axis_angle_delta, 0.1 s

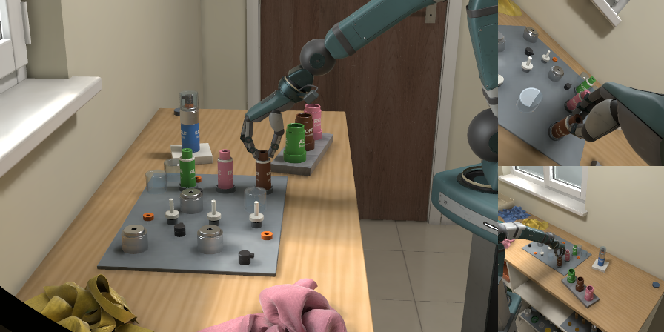R 467 -269 903, 0 0 -100, 82 -58 0, 16, tips 15 31 124, 24 61 125, 7 62 125. Base. Camera 1145 991 1411, -42 -83 -35, -89 46 -1

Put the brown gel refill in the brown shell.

position: 0.0 0.0 0.6; rotation: -0.65 0.50 -0.57 0.1; gripper: 0.1; thumb: 0.1 1.4 -0.4; index: -0.1 -0.5 -0.2; middle: 0.0 -0.7 -0.3
base: 0.0 0.0 0.0
